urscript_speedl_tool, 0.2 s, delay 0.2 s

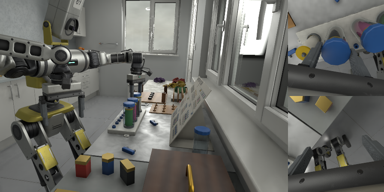R -263 239 627, 0 100 0, -72 0 -69, 110. L -39 266 1108, 0 100 0, -63 0 -78, 59. Base. Camera 420, 1 24 97, 100 -3 0

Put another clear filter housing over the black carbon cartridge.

speedl(in_tool([0.000, 0.000, 0.000, 0.00, 0.00, 0.00]), a=5) # right
rq_move(0) # right
speedl(in_tool([-0.002, -0.001, 0.004, 0.00, 0.00, 0.96]), a=5) # left
rq_move(142) # left
set_base([0.000, 0.000, 0.00])
